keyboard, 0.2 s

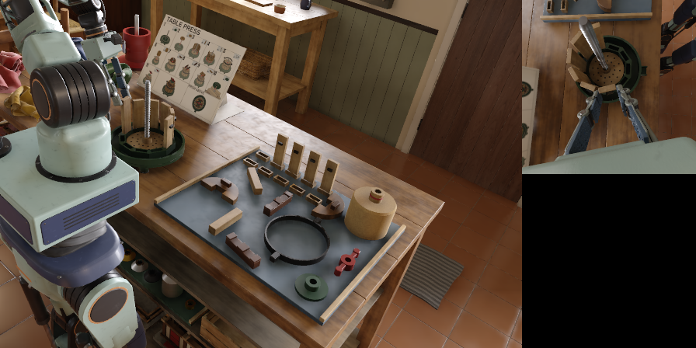R -334 655 1280, 37 92 -15, -36 -1 -93, 34. Base. Camera 830, 8 56 82, 99 -15 0

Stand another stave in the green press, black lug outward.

> f7 x33
